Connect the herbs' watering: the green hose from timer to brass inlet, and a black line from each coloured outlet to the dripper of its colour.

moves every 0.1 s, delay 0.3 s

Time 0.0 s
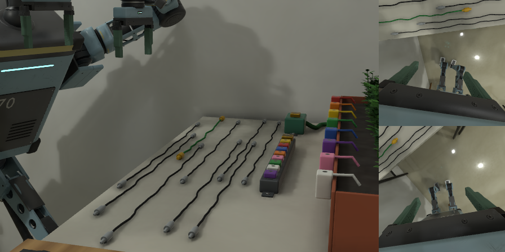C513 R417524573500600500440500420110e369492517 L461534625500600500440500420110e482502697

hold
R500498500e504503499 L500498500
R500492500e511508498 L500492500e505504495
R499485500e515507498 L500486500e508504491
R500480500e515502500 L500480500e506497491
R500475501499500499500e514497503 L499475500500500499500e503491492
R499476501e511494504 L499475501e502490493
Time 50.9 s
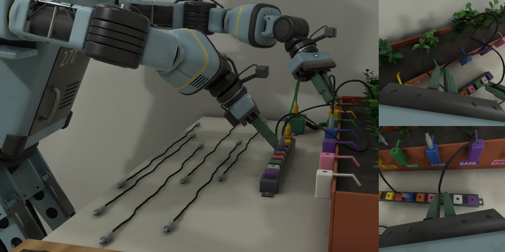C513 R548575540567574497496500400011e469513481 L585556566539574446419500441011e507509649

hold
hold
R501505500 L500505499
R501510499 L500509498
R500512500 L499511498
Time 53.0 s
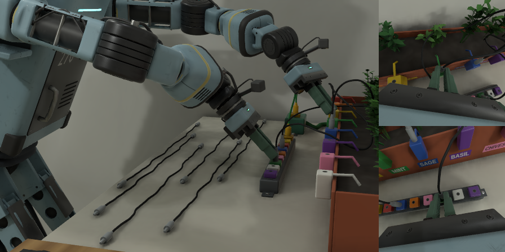C513 R548582540568572485479500402011e471520487 L585562566549572452430500429011e507509647

L500518500503489502500
R501507500500499503500 L500519500503483503500
L500519500502484503500
L500519500502497503500
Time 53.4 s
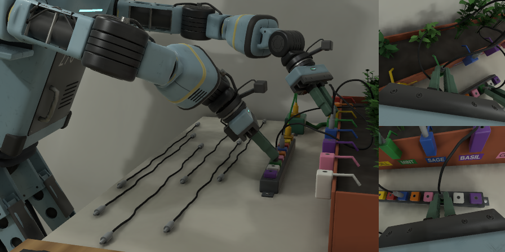C513 R548582540569573497496500400011e468518482 L585563566547572449426500433011e507511648

L500519500503510503500
L501519500503517503500
L501519500503516503500
L500518500503504502500e499505493
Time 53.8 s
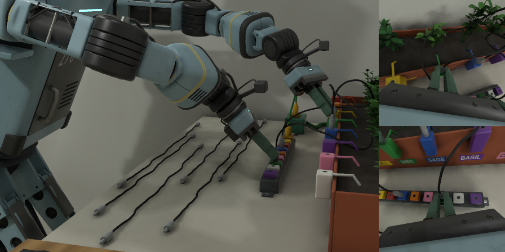C513 R548582540568573497496500400011e468518482 L585563566550572451430500429011e507510648

L500518500503492502500
L500513500503498503500
R500506500 L500507500503510503500
R500502500 L500502500503510502500
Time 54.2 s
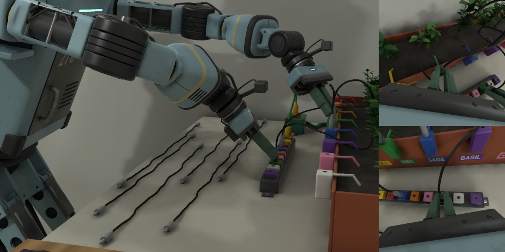C513 R548582540568573497496500400011e468518482 L585563566546572448425500434011e507510648

R500499500 L499497501
R500498500 L499496501
hold
hold
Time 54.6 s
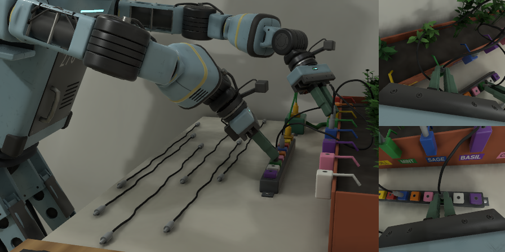C513 R548582540567574497496500400011e468518482 L585563566540574446419500441011e507512647

R499498500499500500513 L499496501500500500513
hold
R499498500500500499500
L499503501
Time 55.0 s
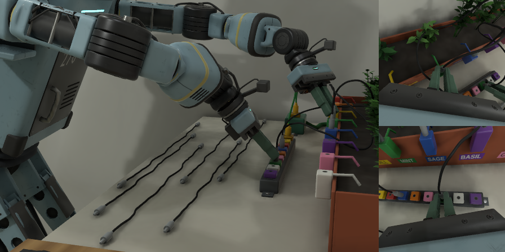C513 R548582540566575497496500400012e469517482 L586563566539575446419500441012e507511647

R498500500 L502499500
R496494500 L503489499
R492486501e498489495 L504476498
R487479501500500501500 L506464498
